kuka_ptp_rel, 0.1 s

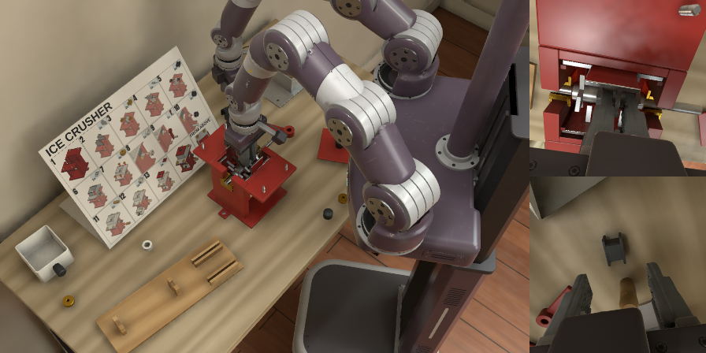R joints 14 55 20 81 0 25 -56, 480 -294 72, -1 1 -100, 67 -75 -2, 62. L joints -36 45 11 101 0 23 6, 389 -45 146, 0 0 -100, -51 -86 0, 13. Torso joints 830. Base. Camera 186 820 1364, 10 -55 -83, -98 -18 0

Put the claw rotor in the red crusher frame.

L: PTP_REL {A1 0.30, A2 -1.64, A3 -0.42, A4 0.75, A5 0.03, A6 1.36, A7 -0.02}
L: GRIP(43.6)
